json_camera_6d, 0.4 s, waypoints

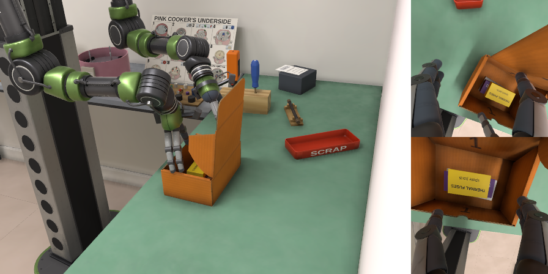R -65 45 1174, 22 88 42, -15 46 -88, 126, tips 0 -77 145, 12 74 147, -12 75 146. L 58 -41 1236, 43 83 36, -1 41 -91, 126, tips 0 76 145, 12 -74 146, -12 -74 147. Base. Camera 696, -5 -88 -48
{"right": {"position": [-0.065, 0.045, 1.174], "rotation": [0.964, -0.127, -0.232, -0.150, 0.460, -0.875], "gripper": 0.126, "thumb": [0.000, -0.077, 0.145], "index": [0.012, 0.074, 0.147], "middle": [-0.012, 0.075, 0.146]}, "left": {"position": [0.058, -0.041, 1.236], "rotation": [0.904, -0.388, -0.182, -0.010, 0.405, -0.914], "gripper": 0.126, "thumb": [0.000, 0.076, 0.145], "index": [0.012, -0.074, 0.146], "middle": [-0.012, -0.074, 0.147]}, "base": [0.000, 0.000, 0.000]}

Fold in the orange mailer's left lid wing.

{"right": {"position": [-0.067, 0.054, 1.179], "rotation": [0.967, -0.121, -0.225, -0.153, 0.431, -0.889], "gripper": 0.119, "thumb": [0.000, -0.070, 0.148], "index": [0.012, 0.074, 0.147], "middle": [-0.012, 0.068, 0.149]}, "left": {"position": [0.061, -0.039, 1.233], "rotation": [0.902, -0.394, -0.174, -0.002, 0.400, -0.917], "gripper": 0.126, "thumb": [0.000, 0.078, 0.144], "index": [0.012, -0.074, 0.146], "middle": [-0.012, -0.074, 0.147]}, "base": [0.000, 0.000, 0.000]}
